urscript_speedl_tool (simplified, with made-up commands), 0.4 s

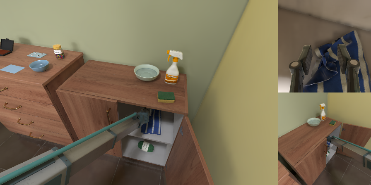R 100 850 780, 20 53 82, 97 -25 -8, 44. Base. Camera 1360, 2 65 76, 100 -3 0

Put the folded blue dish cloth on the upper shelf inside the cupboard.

speedl(in_tool([0.007, -0.024, -0.020, -0.06, 0.12, -0.96]), a=5)
rq_move(138)
set_base([0.000, 0.000, 0.000])
